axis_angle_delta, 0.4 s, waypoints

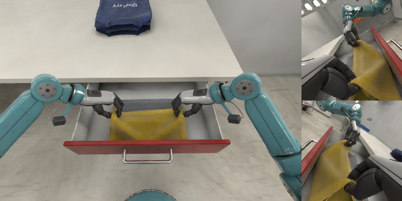R 450 -111 753, -12 22 -97, 40 90 16, 3, tips 16 42 122, 21 59 125, 4 60 124. L 447 132 753, -11 -23 -97, -42 89 -16, 4, tips 16 -39 123, 21 -58 125, 4 -58 124. Base. Head 0 56. Camera 197 0 1218, 56 0 -83, 0 -100 0

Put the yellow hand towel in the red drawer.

right position: 2.8 -0.1 -1.1; rotation: -0.14 -0.98 -0.10 6.0; gripper: 0.0; thumb: 0.0 1.0 -0.4; index: 0.0 -0.8 -0.3; middle: 0.0 -0.2 -0.1
left position: 2.8 0.1 -1.1; rotation: 0.17 -0.98 0.12 5.8; gripper: 0.0; thumb: 0.1 -1.2 -0.4; index: -0.1 1.0 -0.4; middle: 0.0 0.3 -0.1
base: 0.0 0.0 0.0
